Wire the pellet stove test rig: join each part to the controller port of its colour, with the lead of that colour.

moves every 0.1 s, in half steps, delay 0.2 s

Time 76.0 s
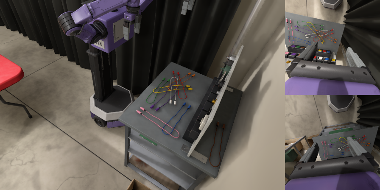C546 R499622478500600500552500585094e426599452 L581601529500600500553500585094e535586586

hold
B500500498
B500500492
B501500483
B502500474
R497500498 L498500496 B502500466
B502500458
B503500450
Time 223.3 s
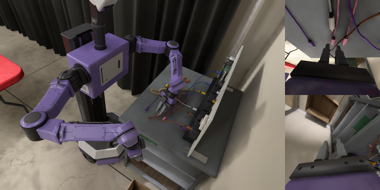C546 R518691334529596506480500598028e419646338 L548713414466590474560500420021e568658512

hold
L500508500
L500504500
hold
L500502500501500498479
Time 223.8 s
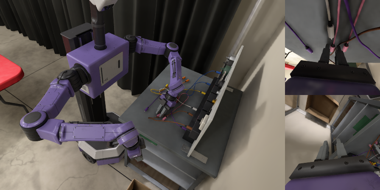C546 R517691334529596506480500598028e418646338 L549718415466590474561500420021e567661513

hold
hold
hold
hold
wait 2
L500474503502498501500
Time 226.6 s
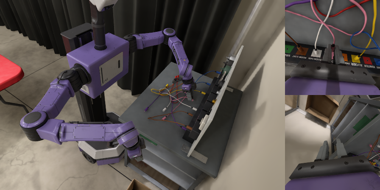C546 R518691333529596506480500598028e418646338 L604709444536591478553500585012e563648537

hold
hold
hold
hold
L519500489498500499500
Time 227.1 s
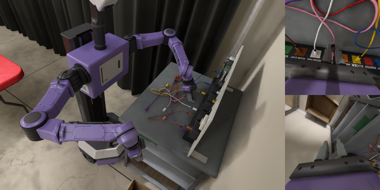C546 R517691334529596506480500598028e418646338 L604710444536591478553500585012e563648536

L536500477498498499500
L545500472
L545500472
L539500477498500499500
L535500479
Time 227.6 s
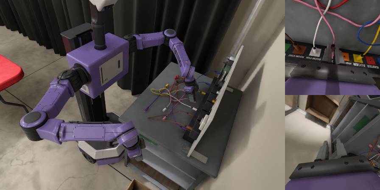C546 R517691334529596506480500598028e418646338 L608710441536590477553500585012e564648533

L529500482498500496500
L526500483
L525500484497500495500
L523500487
hold
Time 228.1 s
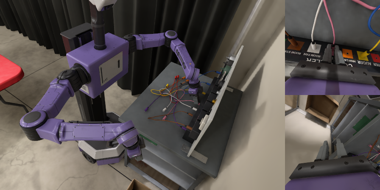C546 R517690334529596506480500598028e419646338 L614710438537590477553500585012e566648528

R504504495 L520500488
hold
R504504495
hold
hold
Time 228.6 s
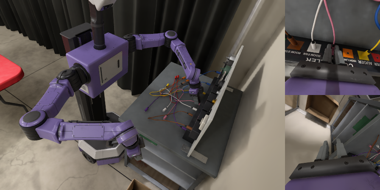C546 R517690334529595506480500598028e418646338 L614710438536591478553500585012e566648527

L509500495497500495500
L499500502497500498500
L496500502e496504518
R504502498 L496498502498500499500e497504513
R502500501 Le500508503
hold
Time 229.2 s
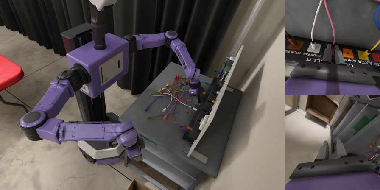C546 R517691333529596506480500598028e418646338 L614710438536590477553500585012e566647528

L497498500
R500500500
L497498500500500500515
hold
hold
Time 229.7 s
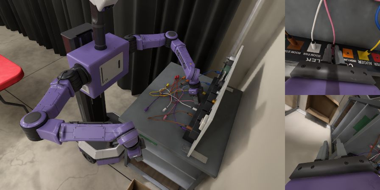C546 R518691333529596506480500598028e418646338 L614710438537590477553500585012e566648529

L499500502
L498498503
L484482510503502502500
L467458520508506506500
L440428534525514517500
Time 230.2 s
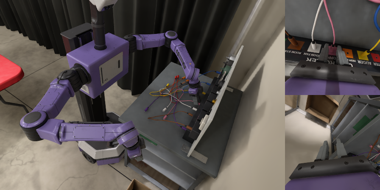C546 R518691334529596506480500598028e419646338 L613710438537590477553500585027e565648529

L419406548545524527500
L405398560573534537500
L399398570596536543500e494408414
L403406581611520539500e485392384
L411414588615496532500e470384370
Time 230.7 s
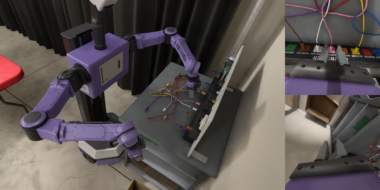C546 R518691334529596506480500598028e419646338 L603698445525596491561491579027e564641530

L431430588598458518500
L448448586575422505500
L464468578550394491500e453420437
L473484573533376480500e460440463
L480496568524368473500e471456488
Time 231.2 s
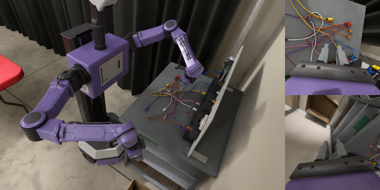C546 R517691333529596506480500598028e419646338 L587684460502585552562457566027e559621509

L486504566520366468500e478466508
L492510568518366464500e482470529
L497518572518366461500e482474549
L506524583517368452500e477472571
L514532598517374442500e469468590
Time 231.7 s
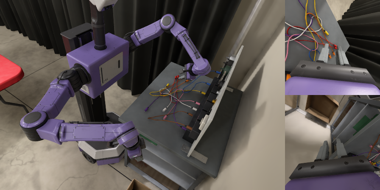C546 R518691333529596506480500598028e419646338 L583683473468578554488440579027e553612507

L525540617519388428500e455462605
L533548636520406416500e442458609
L540558643521434409500e432452586
L542564640521460409500e428444540
L538566617519482424500e436446490
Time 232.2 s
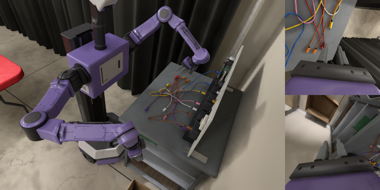C546 R518691334529596506480500598028e419646338 L586689492465587534417454532027e547605523

L532560589516498441500e455454454
L522548556511504463500e475470445
L514536531507506478500e490482449
L506524515e497490459
L502514507e498494468
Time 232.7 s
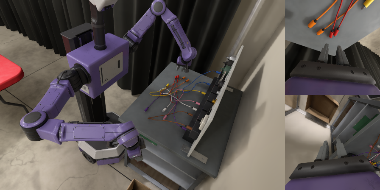C546 R517691333529596506480500598028e419646338 L592701514501591540401496513027e537596524

L502506504e497496478
Le500498487
hold
hold
hold
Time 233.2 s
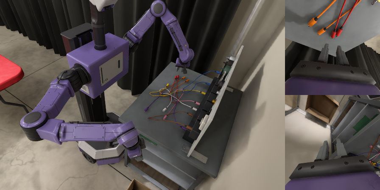C546 R517691334529596506480500598028e419646338 L593704516506591542401500515027e536595518

L504522511500506500500e508504483
L510546523500512500500e520512478
L512568530502516501500e531524476
L512576527502514501500e539530483
L506566512500510500500
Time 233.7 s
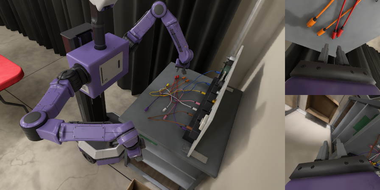C546 R517691333529596506480500598028e419646338 L594708518508591542402500518027e537595517

L499552494
L493532477
L490516464
L491506463
L492502468
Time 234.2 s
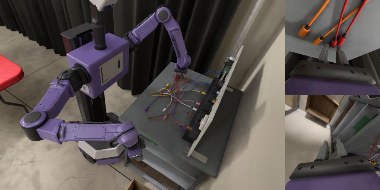C546 R518691334529596506480500598028e419646338 L595719518510590542403500523027e543600513

L495500478
L496500486
hold
hold
hold
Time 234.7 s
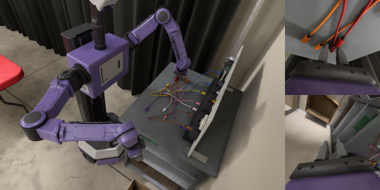C546 R517691334529596506480500598028e419646338 L593719513510590541403500523027e544601509

hold
hold
L500500500500500500473
hold
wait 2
L500500500
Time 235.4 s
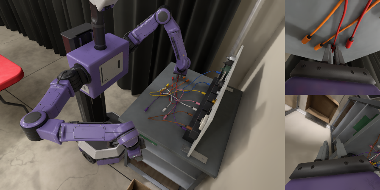C546 R518691334529596506480500598028e419646338 L593719513510591541403500523012e543601508

hold
hold
L498474496498500503500e487488523
L493444492495502509500e474478546
L485408478485506526500e465474590
L470388464474514549500e469486613
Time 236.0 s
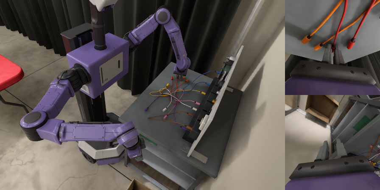C546 R518691334529596506480500598028e419646338 L593719513510591541403500523012e543600509

L458394444462530574500e495514616
L451412433457550593500e526542589
L452436432460572603500e557562547
L458454437464592601500e572570503
L469466445471608595500e574568467
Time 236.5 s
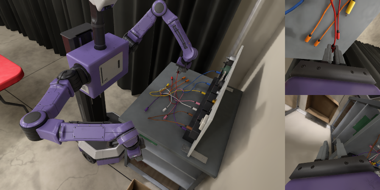C546 R517690334529596506480500598028e419646338 L588701506485595527410475536012e540599527

L480476454476620585500e566560442
L493482464480628574500e556552432
L502488471485630564500e544544435
L513492477488630554500e532536446
L520494480490630545500e524532463
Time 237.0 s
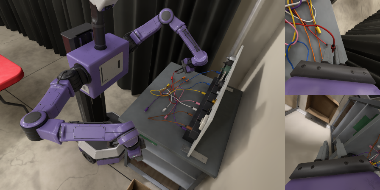C546 R518691334529596506480500598028e419646338 L582694496450579536479449584012e552611522

L528498487489626537500e519530492
L536504490483620528500e516532531
L541512499464602507500e512546598
L545520507439578490500e499570662
L543528516414540470500e474602717
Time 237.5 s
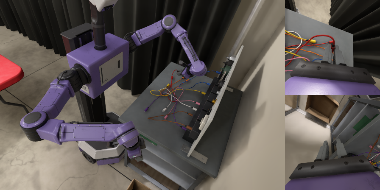C546 R518691333529596506480500598028e419646338 L587693492476571566568464564012e558618520

L541532522395504458500e443642738
L545538523387474446500
L554546519387458439500
L577560502400454439500
L602570481418458443500
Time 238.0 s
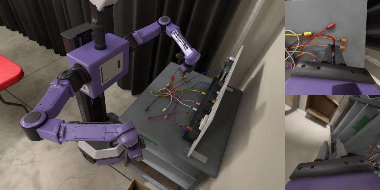C546 R518691334529596506480500598028e419646338 L594698495502597526576482562012e552636553

L623566457445470457500
L634550440467482471500
L624530437
L603512444
L575504457
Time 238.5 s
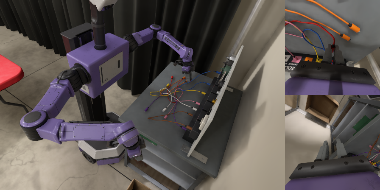C546 R517690334529596506480500598028e419646338 L612710491533592480554499584012e542655568

L551498471
L531498484
hold
L508500496
hold
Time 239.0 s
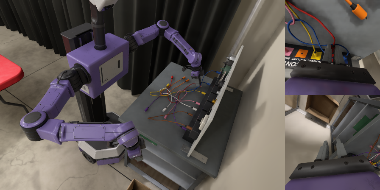C546 R518691334529596506480500598028e419646338 L627711482536590477553500585012e552642555

hold
hold
L520500490500498500500
L539498480
L549498473
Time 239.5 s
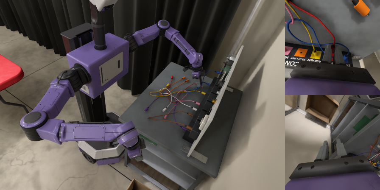C546 R518691334529596506480500598028e419646338 L628711482536590477553500585012e553641554

L546500470498500499500
L540500475
L535500479497500498500
L530500481498500496500
L528498484
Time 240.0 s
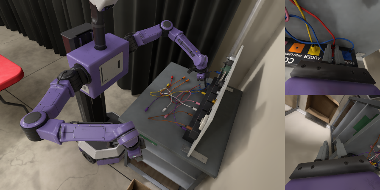C546 R518691333529596506480500598028e419646338 L636711477537590477553500585012e557638546

L526500487
L524500489
R502502497 L519500489
L519500489497498495500
hold
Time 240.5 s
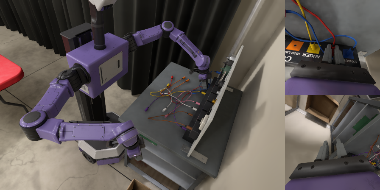C546 R517690334529595506480500598028e419646338 L638711476536590477553500585012e559638542

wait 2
L508500496498500496500
L499498502498500499500
L496498502
L496498502
R500500500 L496498502
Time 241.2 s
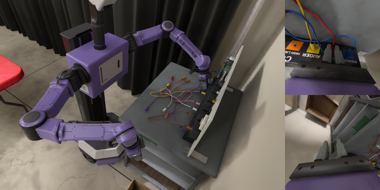C546 R517690334529596506480500598028e418646338 L638711476536590478553500585012e559638542

L497498500e499510507
Le499510507
R502500501 L498498503
L498498503
hold
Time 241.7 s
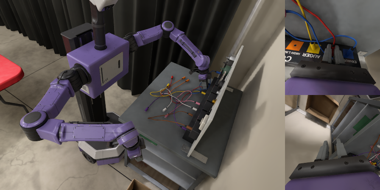C546 R517691333529596506480500598028e418646338 L638711476537590477553500585012e559638543

R497500500 L497498500500500500515
hold
hold
hold
L498500503
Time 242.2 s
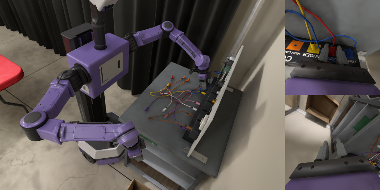C546 R518691334529596506480500598028e419646338 L638711476537590477553500585027e558639544

L479494514
L454484530
L421466545500502500500
L395448552502506501500
L375430536502520504500
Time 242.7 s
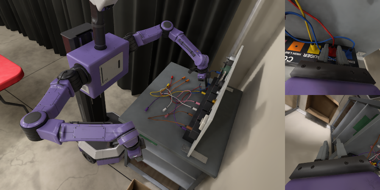C546 R518691333529596506480500598028e419646338 L635710478537590477553500585027e557639547

L365422506503536505500
L368428457507562508500
L374444414511582509500
L383464380513598510500
L388480361512606507500e545424426
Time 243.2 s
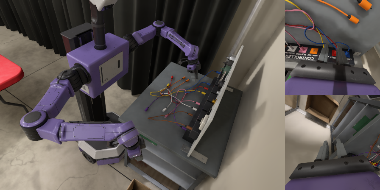C546 R517691334529596506480500598028e419646338 L611697481530591472568500573027e546646564

L387490355509606505500e548430416
L383496357504606501500e548444410
L377496362499602502500e542456414
L370494367494600501500e538466416
L367488372490600503500e537474412
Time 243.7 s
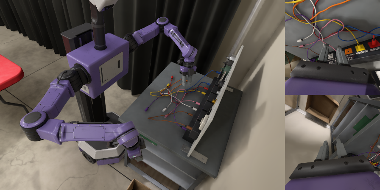C546 R517691333529596506480500598028e419646338 L592694459508594467598499522027e552635553

L367486375488600503500e536482406
L374502383487598507500e536496399
L388524394488590509500e536510396
L417550422491568508500
L447564448493544505500
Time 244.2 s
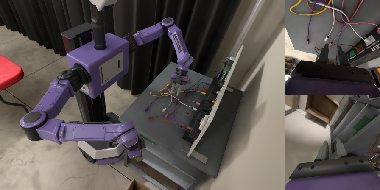C546 R517691334529596506480500598028e419646338 L569692435485593465591499458027e559630535

L473560473
L489546489496510502500
L494530495499504502500
hold
L498510499
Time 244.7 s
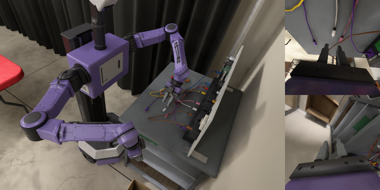C546 R518691334529596506480500598028e419646338 L558702424472591469574500433027e564634523

L500504500
hold
hold
L503520505
L507542511
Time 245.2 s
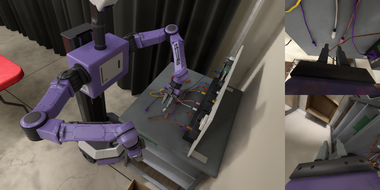C546 R517691334529596506480500598028e419646338 L558704424471591469573500432027e564634522

L510564516500498500500
L512574517
L509568512
L505552507498498499500e506528502
L500534503
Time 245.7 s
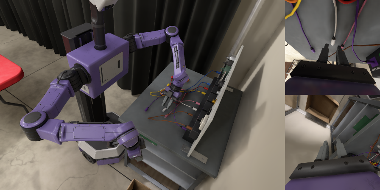C546 R518691334529596506480500598028e419646338 L559715427471590469574500433027e565638523

L500520503
hold
hold
hold
L500500500500500500473
